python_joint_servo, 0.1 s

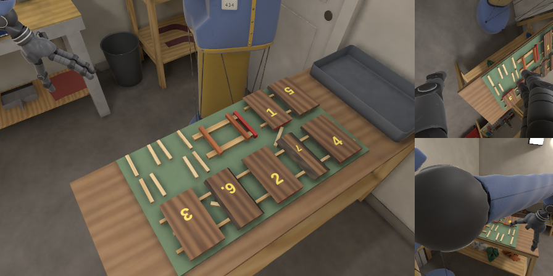R joints 27 115 -27 106 -76 44 19, 465 -693 307, 7 40 -91, 14 90 41, 152, tips 0 -92 177, 15 90 178, -15 90 178. Torso joints 706. Base. Camera 1326 -326 1032, -59 9 -80, 14 99 1
arm.servo_j([0.463, 2.000, -0.478, 1.849, -1.332, 0.769, 0.332])
arm.gripper.move(0.152)
arm.move_thumb(0.000, -0.092, 0.177)
arm.move_index(0.015, 0.090, 0.178)
arm.move_middle(-0.015, 0.090, 0.178)
torso.move(0.706)
base.move(0.000, 0.000, 0.000)

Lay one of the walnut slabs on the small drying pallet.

arm.servo_j([0.541, 1.937, -0.518, 1.898, -1.332, 0.753, 0.380])
